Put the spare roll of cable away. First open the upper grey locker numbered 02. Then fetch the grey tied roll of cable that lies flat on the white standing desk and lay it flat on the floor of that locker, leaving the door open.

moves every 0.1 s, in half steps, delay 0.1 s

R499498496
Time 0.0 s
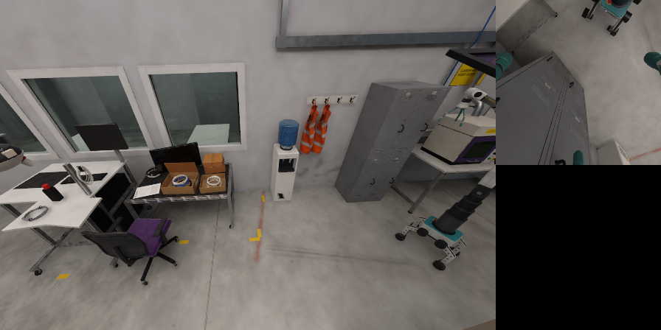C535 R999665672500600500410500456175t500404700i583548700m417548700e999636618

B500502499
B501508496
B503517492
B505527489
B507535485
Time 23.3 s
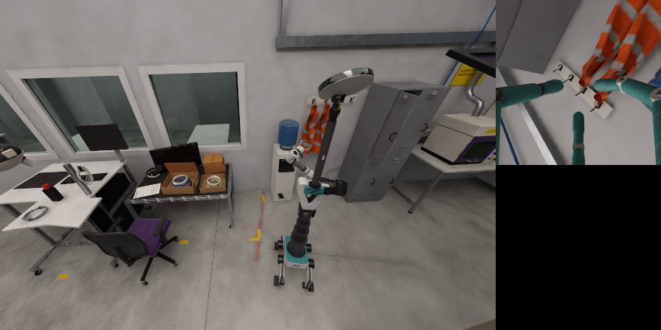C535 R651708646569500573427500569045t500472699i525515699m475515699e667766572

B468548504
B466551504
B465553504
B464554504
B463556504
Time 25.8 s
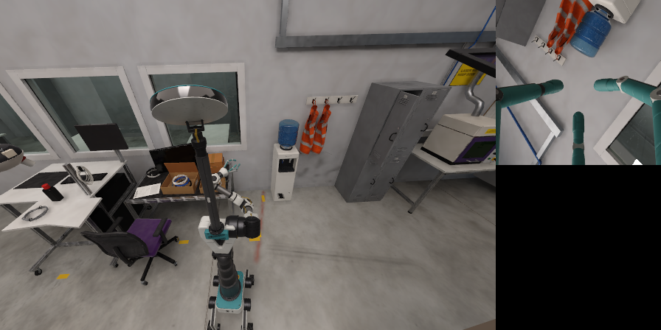C535 R466708559562500579421500562045t500472699i525515699m475515699e490766488

B464554504
B465553504
B466551504
B467549504
B468548504
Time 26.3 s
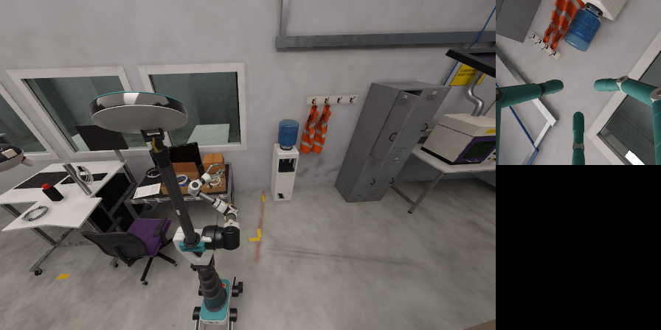C535 R433708542561500580420500561045t500472699i525515699m475515699e458767470

B470546504
B472543504
B473540503
B475538503
B476536503
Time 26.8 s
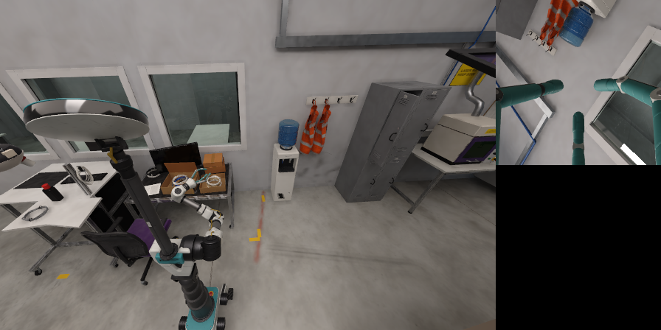C535 R406708527559500580420501559045t500472699i525515699m475515699e432767456

B478533503
B480530502
B482528502
B484525502
B486522502
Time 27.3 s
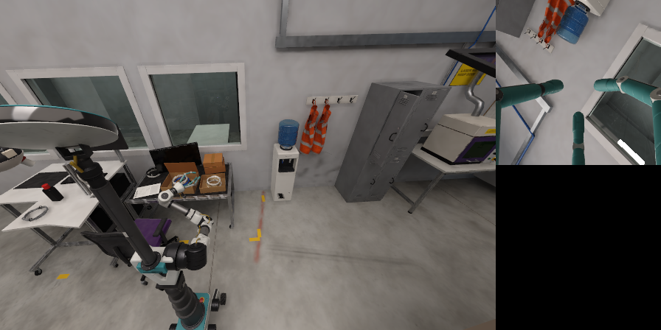C535 R388708516559500581419500559045t500472699i525515699m475515699e413767445

B487519502
B489516501
B491513501
B494510501
B496507501
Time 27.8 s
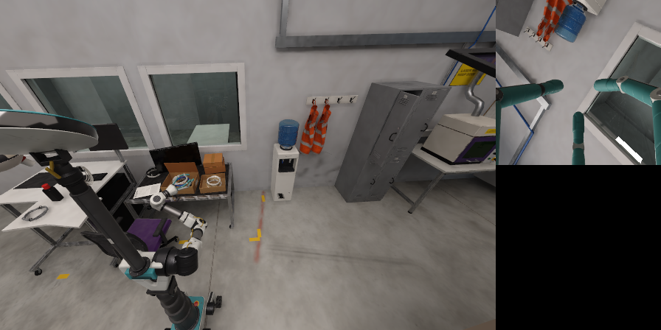C535 R377708510558500581419501558045t500472699i525515699m475515699e402767439

B498503500
B499502500
B499505500
B499511501
B499518502
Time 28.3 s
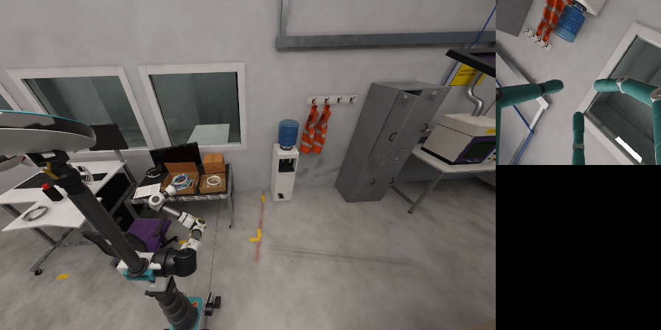C535 R376708510558500581419500558045t500472699i525515699m475515699e399767437

B498525502
B497532503
B497537504
B496541504
B496546504
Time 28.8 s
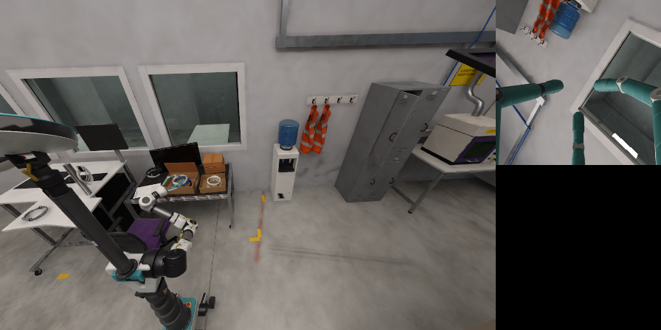C535 R357708508557500582418500557045t500472699i525515699m475515699e383766437

B495551505
B495555505
B494559506
B494563506
B494566506
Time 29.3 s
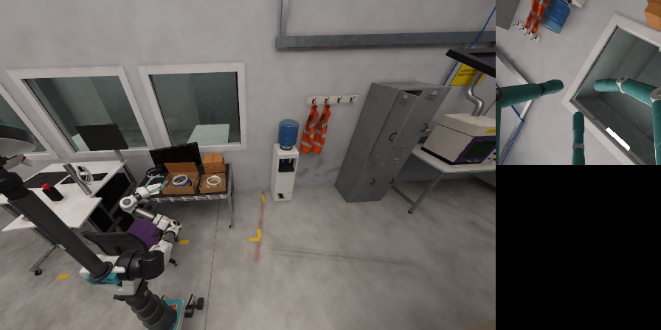C535 R324708506555500583417500555045t500472699i525515699m475515699e353766434

B494569506
B494570507
B494572507
B493572507
B493573507
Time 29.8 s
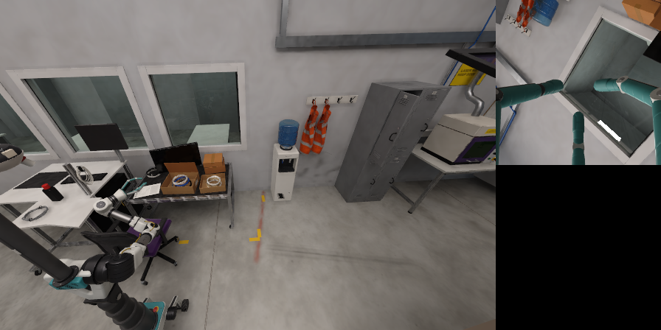C535 R286708502554500584416500554045t500472699i525515699m475515699e313766431

B493572507
B493572507
B493570507
B494568506
B495565506
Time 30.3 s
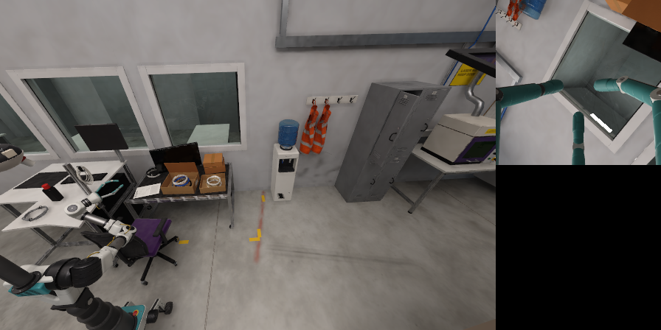C535 R239708495551500586414500551045t500472699i525515699m475515699e272766426

B495562506
B494559506
B494555505
B495550505
B496545504
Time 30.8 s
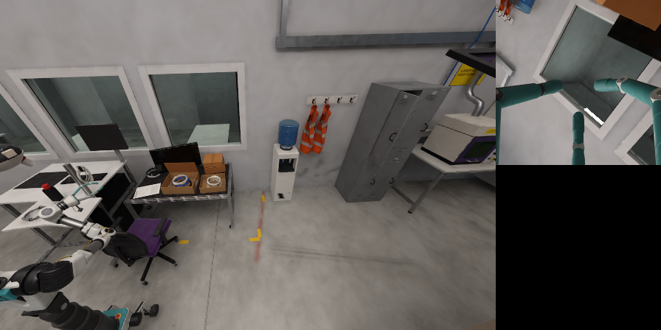C535 R203708490549500587413501549045t500472699i525515699m475515699e238767421

B497540504
B497534503
B498529503
B498523502
B498517502
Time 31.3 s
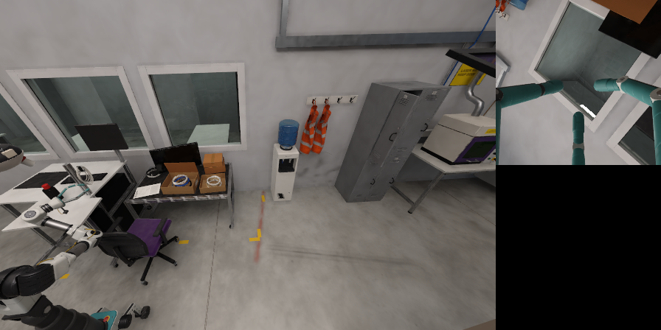C535 R182708486548500588412501548045t500472699i525515699m475515699e216767418

B499510501
hold
B502504501
B504509503
B507517505
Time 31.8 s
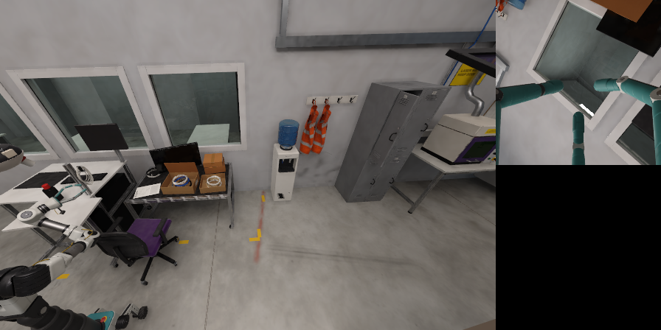C535 R178708486548500588412500548045t500472699i525515699m475515699e210767417

B510524508
B514531510
B516536512
B518541513
B520546515
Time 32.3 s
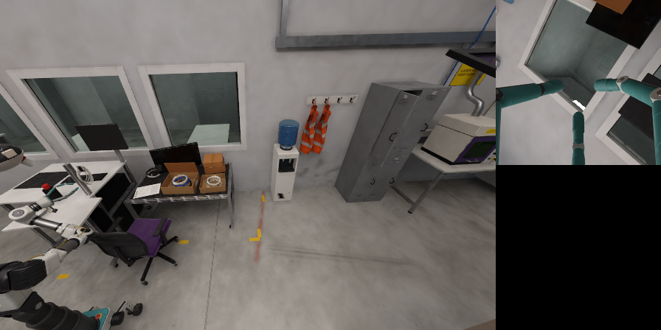C535 R155708491545500590410500545045t500472699i525515699m475515699e192766422

B523551517
B525555518
B526558519
B526561521
B527563521
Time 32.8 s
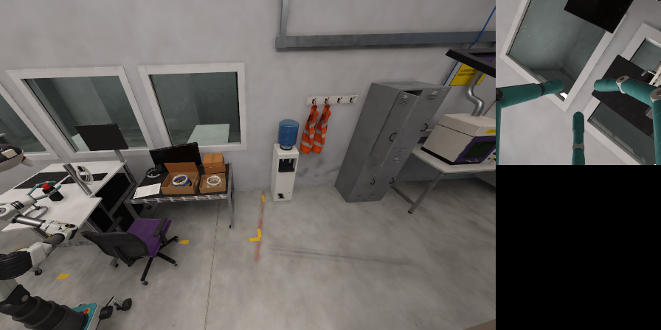C535 R113708498538500592408500538045t500472699i525515699m475515699e156766431

B528565521
B529566522
B529566522
B528565522
B527563521
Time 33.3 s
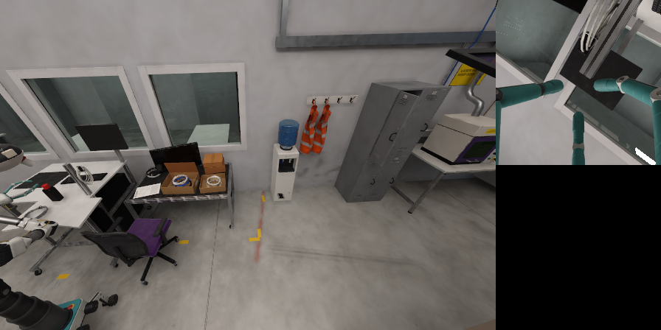C535 R061708502531500595405501531045t500472699i525515699m475515699e110766439

B527561520
B526558519
B524555518
B522551517
B520546515
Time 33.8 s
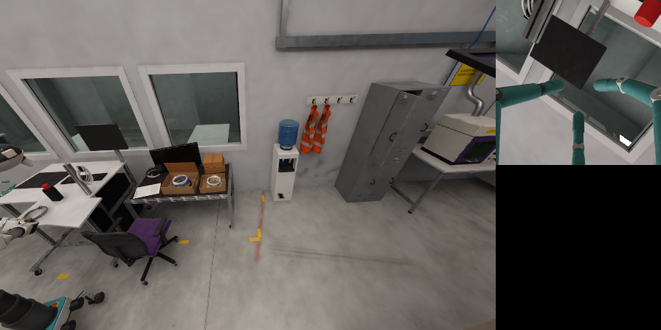C535 R015708502524500597403501524045t500472699i525515699m475515699e068766443

B518540513
B515534512
B513528510
B510522507
B507516505
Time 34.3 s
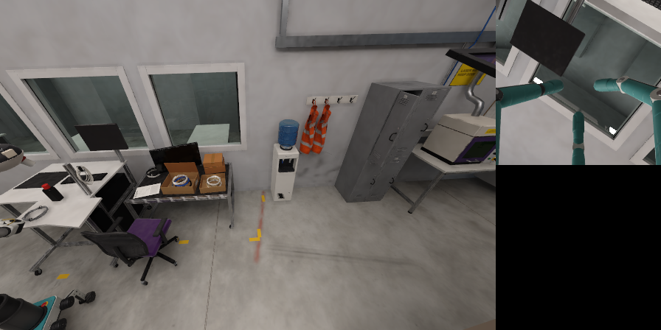C535 R000708500519500598402501519045t500472699i525515699m475515699e040767444

B504509503
hold
hold
hold
R500496498
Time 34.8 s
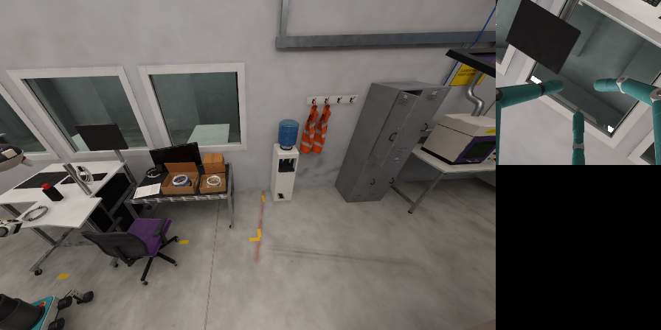C535 R000708500519500598402500519045t500472699i525515699m475515699e035767445

R490494497500496500500
R482488498502492502500e503488508
R474484499501488504500e506480517
R464478499503484506500e509470523
R454476498503480508500e508462527
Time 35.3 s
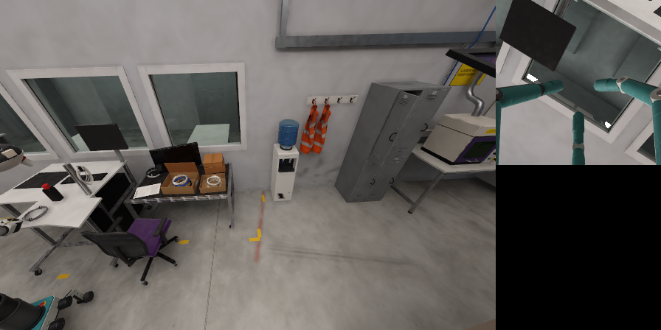C535 R000706500514500599401499514045t500472699i525515699m475515699e035765446

R444470495501476510500e512454532
R436470494499470510500e515446536
R433470491499468508500e519438539
R427476488497466508500e523430541
R425482484493466507500e525420542
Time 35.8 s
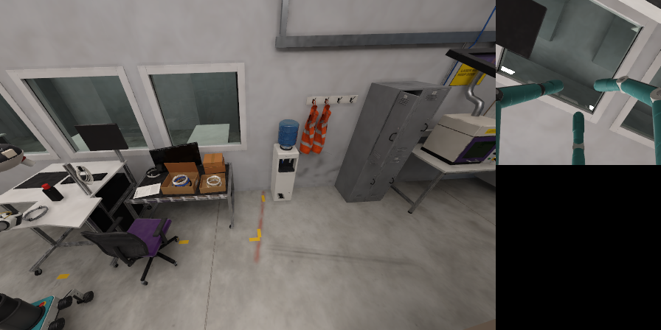C535 R000700500494499600401492494045t500472699i525515699m475515699e037754452

R426490482487466506500e531412542
R432500481483466504500e535404541
R444512484478470501500e539400538
R457528490474476497500e548398535
R476542499469482494500e551398529
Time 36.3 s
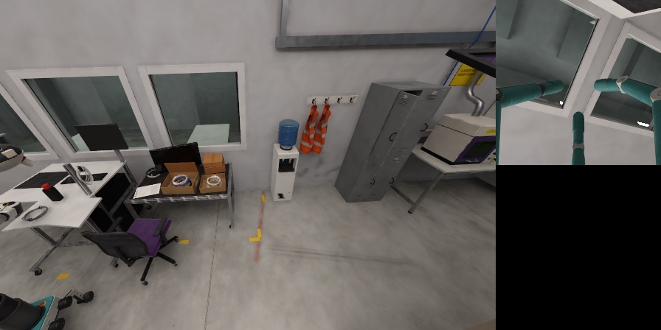C535 R000701497471509595405486472045t500472699i525515699m475515699e043735461

R497558508463488489500e561398526
R522568517458496484500e564398521
R547576526454504482500e572406518
R569578529450508479500e575412510
R587582530449512477500e578422506
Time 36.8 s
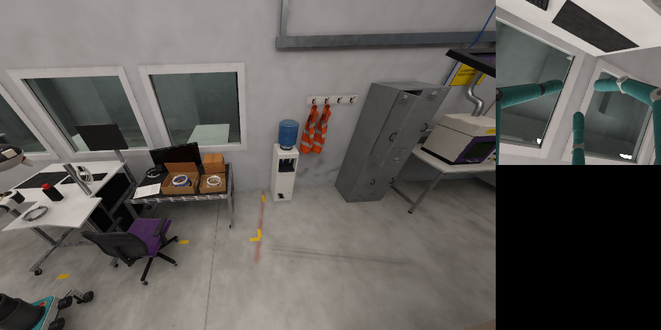C535 R000717500469538587405487472045t500472699i525515699m475515699e055712467

R602578524447514477500e582430503
R611576515445516476500e583438499
R617570501442516478500e581448497
R616562489444518482500e582450493
R612552475443518486500e580456490
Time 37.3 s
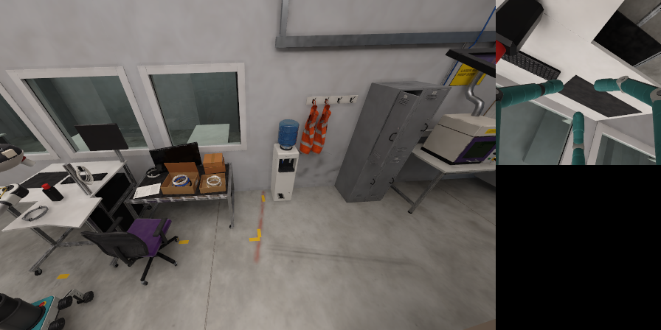C535 R000736503488573567401496487045t500472699i525515699m475515699e073697468

R606544462445516491500e576462488
R597536452446516493500e573466485
R588528447450514495500e565470484
R576518444454514496500e561474484
R566512440456514498500e557478483
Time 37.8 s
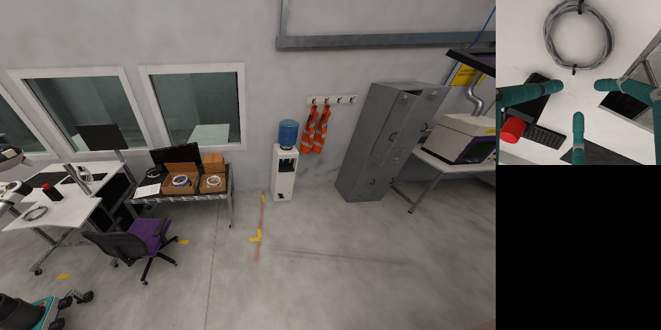C535 R000747493499594535400499499045t500472699i525515699m475515699e090689465

R558508441460512501500e550482485
R548502444466510501500e546486486
R539498451469508502500e540488487
R530496458476508501500e532494490
R521496464480506501500e525496491
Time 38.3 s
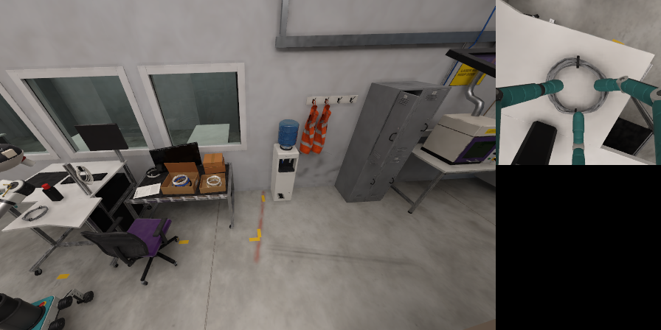C535 R012749480500600508400500507045t500472699i525515699m475515699e101684462

R514496474486504500500e519498494
R508496483492502501500e513498496
R503496490
hold
R499498496
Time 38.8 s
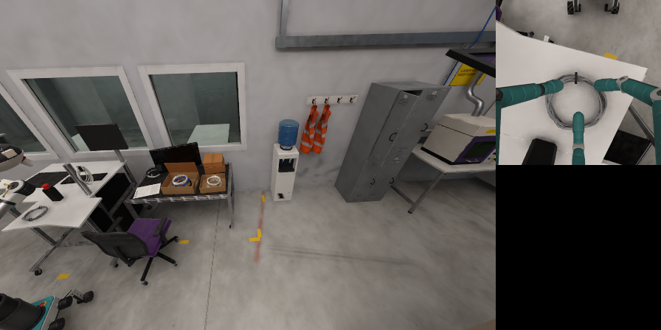C535 R014749476500600500401500510045t500472699i525515699m475515699e104683460

hold
hold
hold
hold
R496498497
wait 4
Rt500493501i505503501m494503501
Rt500467502i528516502m472516502
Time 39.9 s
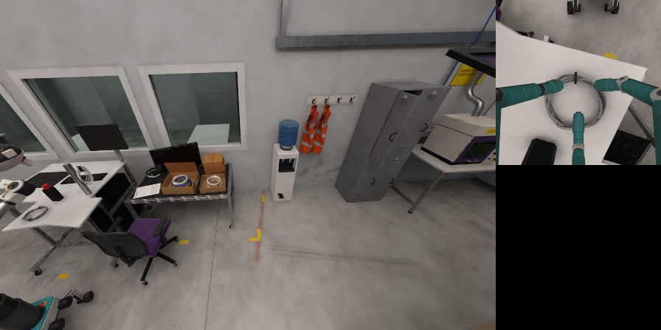C535 R014749476500600500401500510045t500472699i525515699m475515699e104683461

Rt500437496i556532496m444532496
Rt500431488i568539484m432539484
Rt500443482i551530481m449530481
Rt500469487m474515486
hold
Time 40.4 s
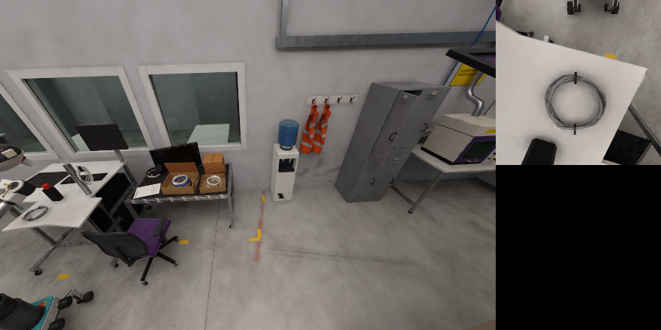C535 R014749476500600500401500510175t500388689i599557688m401557688e104683461

hold
R498502500
R495516509
R489534525
R482554542
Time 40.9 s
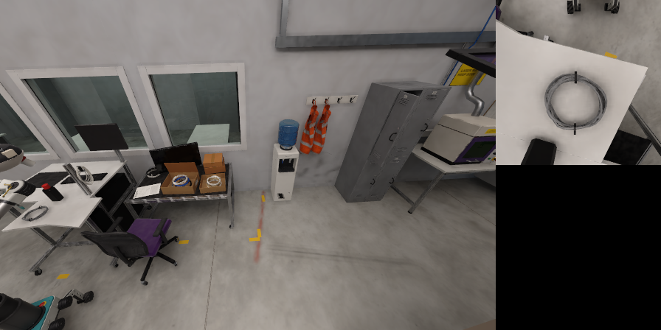C535 R014750477500600500400500510175t500375683i607562682m392562682e104683461

R478572556
R477582566
R477584568e467544522
R477580564e469540518
R478572558e470538516
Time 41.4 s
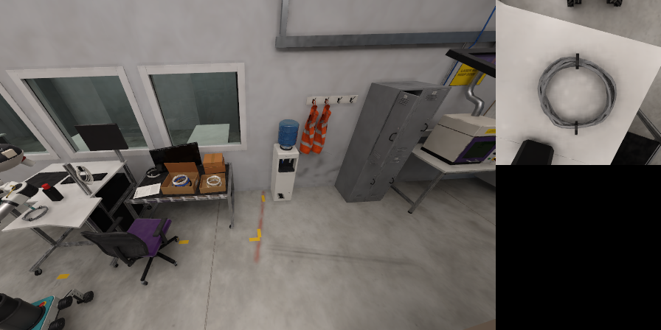C535 R009767490500600499400500510175t500375683i607562682m392562682e098692465

R484558544e476534513
R488540533
R494522517
hold
hold
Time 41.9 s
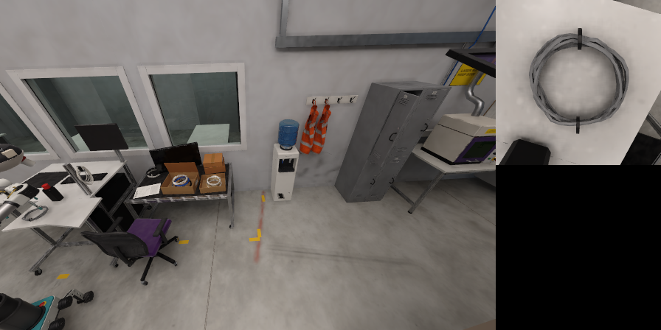C535 R006778499500600500401500510175t500375683i607562682m392562682e092698468

hold
R496516499t500503501i498498501m503498501
R494534503t500506502i495497502m505497502
R494548503m505497503
R496548503t500505503i496498503m505497504
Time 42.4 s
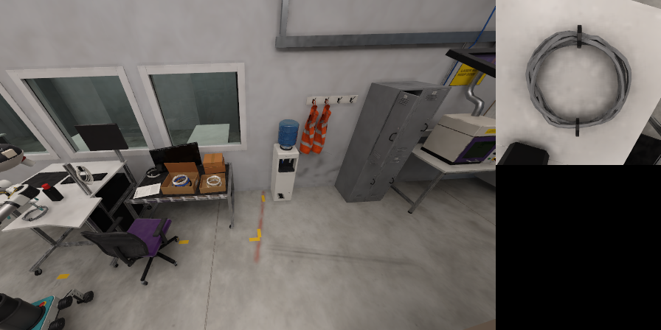C535 R006782500500600500401500510175t500380685i604560684m397560684e092699468

R496546499t500505503i495497504m505497504
R498544498m505497504
R499540496t500505504i495497505m504498504e497518504
R499536496t500506504i496498504m503498503e496514503
R499522496t500506504i496497504m504498504
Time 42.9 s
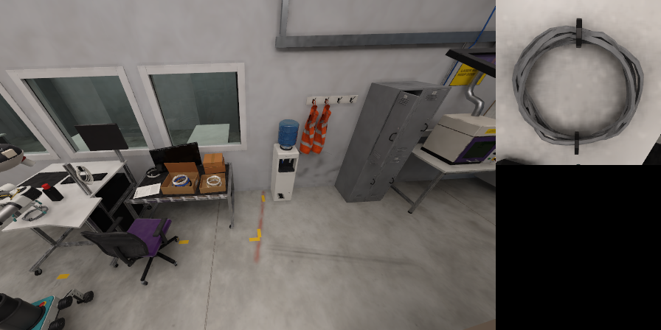C535 R005792500500600500400500510175t500388690i597556690m404556690e091705469

Rt500506504i494497504m505497504
R500500498i495497504m505497504
R500498498t500505503i495497503m505497503
Rt500505503i495497503m505497503
Rt500505503i495497503m505497503
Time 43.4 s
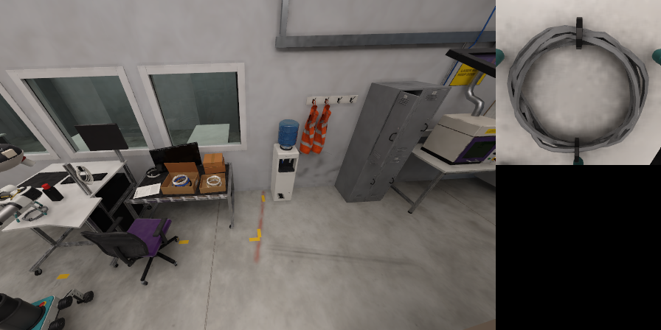C535 R005794500500600500401500510175t500396695i589552696m411551696e091705469

Rt500499500
Ri497498503m499500500
Rt500511504i491495504m510494504
Rt500530508i467481508m534481509
Rt500546509i444468507m557468508
Rt500549508i438464505m564462506
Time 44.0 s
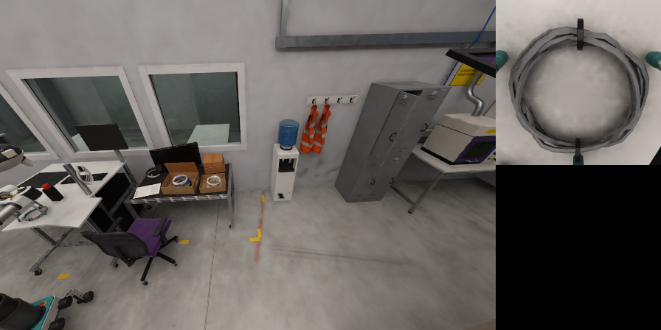C535 R005794500500600500401500510175t500401698i584548699m415549698e091705469

Rm564461506
R498496498i439466505m562462506
R498476498
R501452494
R506432483
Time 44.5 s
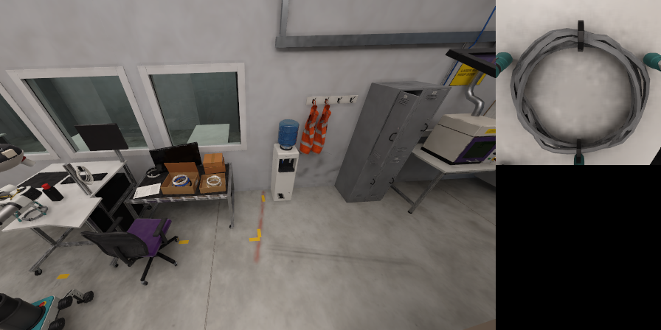C535 R005793500500600500401500510175t500404698i582548699m415550697e090705469

R513426463
R524434439t500545507i439467505m563461507e542468487
R535444416e557470483
R551454406e569472479
R569462408e582480475
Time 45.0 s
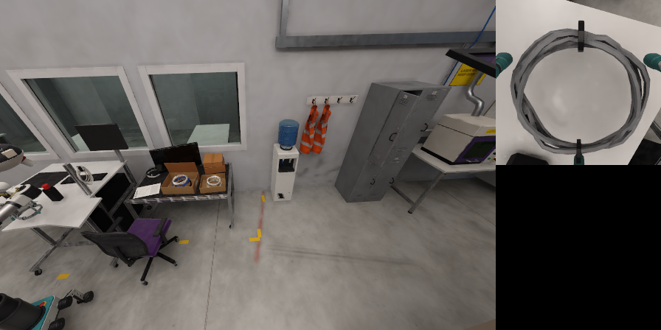C535 R009780492500600500401500510175t500405698i582548699m415550697e098698467

R594474432e599494469
R615486457t500544507i438467505e616510461
R628494475e623518452
R633496483
R633496485
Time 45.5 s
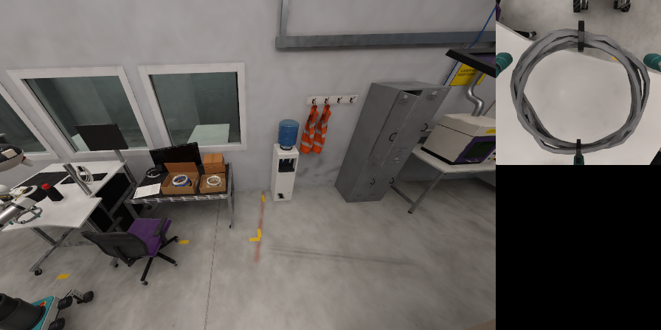C535 R030775479499600501401499510175t500404698i581548699m415550697e120697460

R631496485
R625496484t499543507i437468504m564461506
R617496487
R594496488
R568496491t499543508i438468505m566463507
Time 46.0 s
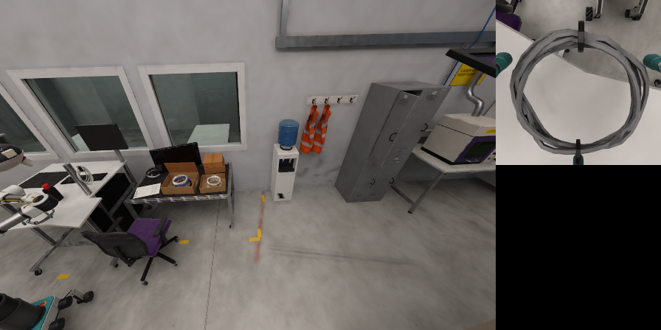C535 R059775477499600500400499510175t500404698i580549699m414549697e145705445

R537496493
hold
Rt499543507
R498496498t499543507
R498496498500500498500t499543507m567463506
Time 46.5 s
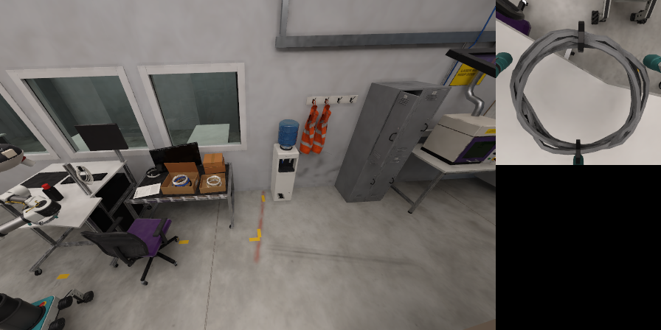C535 R068775476500600500400500510175t500404698i580549699m414550697e152708439

Rt499543507
Rt498542508 B499497499
Rt498542508i437469505 B496491497
Rt498542507 B493484495
Rt498542507 B490477493
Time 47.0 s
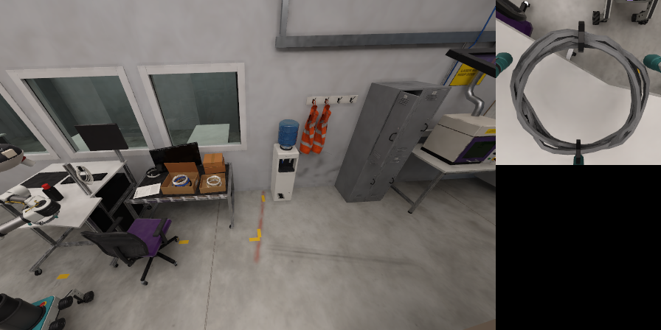C535 R069775476501600500401501510175t500405698i581549699m414550697e154708439

Rt498542507 B487471491
Rt498542507m568463506 B484465489
Rt498542507 B482459487
Rt498542507 B480455485
Rt498541507 B478451483
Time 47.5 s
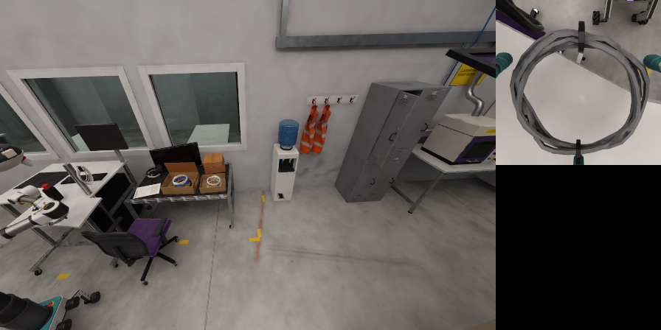C535 R093775475501600500401501514175t500405698i581549699m414550697e176709434

Rt498541507 B475447482
Rt498541507 B473443481
Rt498541507m569463506 B472440480
Rt498541507 B472437479
Rt498541507 B471436478
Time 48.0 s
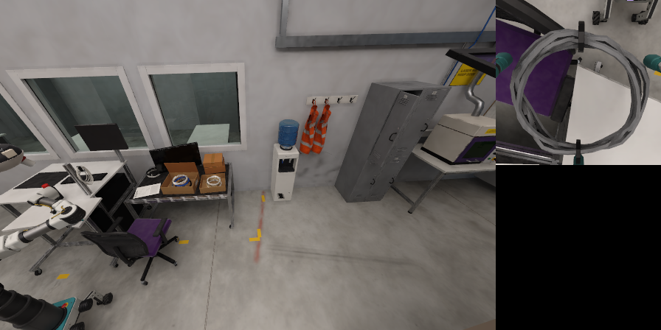C535 R135775470500600500402500521175t500405698i581549699m414550697e214708424

Rt498540507 B470435478
Rt497540507 B470435478
Rt497540507 B470435478
Rt497540507m570463506 B470436479
Rt497540507i438470505 B471437480
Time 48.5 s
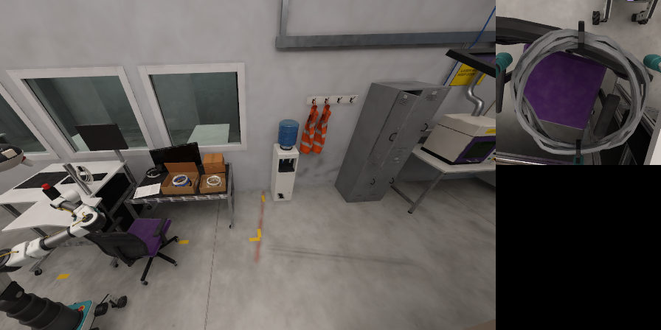C535 R184775460500600500404500529175t500404698i581549699m415550697e259708408

Rt497540507 B473440480
Rt497540507 B474443480
Rt497539507 B476447482
Rt497539507 B478451484
Rt497539507m570463506 B480456485
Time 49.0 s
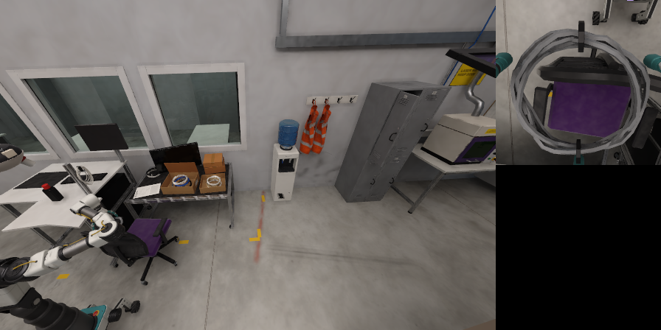C535 R227775448500600500407500536175t500405698i581549699m415550697e298708391

Rt497539507 B482461487
Rt497539507 B485466489
Rt497539507 B487472491
Rt497539507m571463506 B490478492
Rt497538507 B493485495
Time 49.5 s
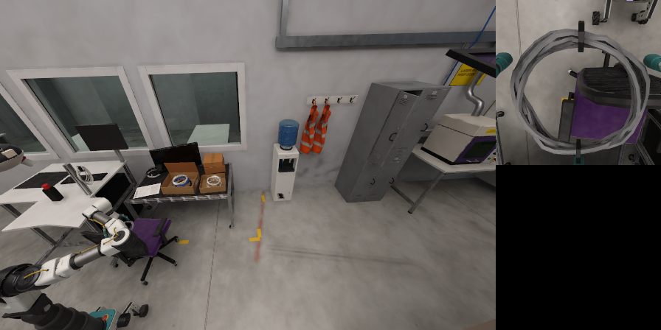C535 R254775439500600500408500540175t500405698i581549699m415550697e321708379

Rt497538507 B496491497
Rt497538507i437471505
Rt497538507 B501496499
Rt497538507 B502491499
Rt497538507 B502483499
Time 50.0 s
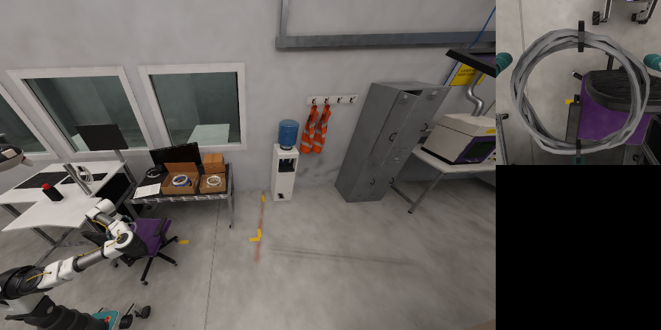C535 R260775437501600500409500541175t500405698i581549699m415550697e327708376

Rt497537507 B502477498
Rt497537507 B503471498
Rt497537507 B504467497
Rt497537507 B504462496
Rt496537507 B504458496
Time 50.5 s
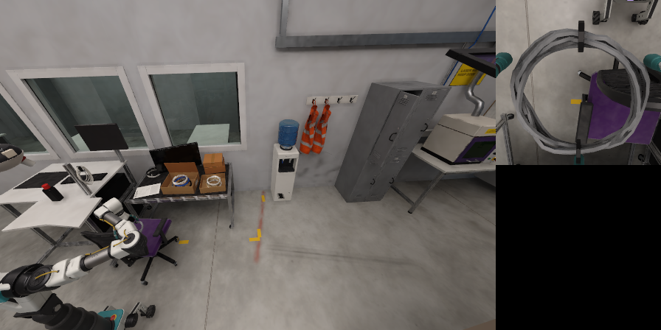C535 R274775439500600500409500542175t500404698i581549699m415550697e341709376

Rt496537507i438472505m572463505 B505454496
Rt496537507 B505450495
Rt496537507 B506446495
Rt496536507i437472505 B506442495
Rt496536507 B506440494
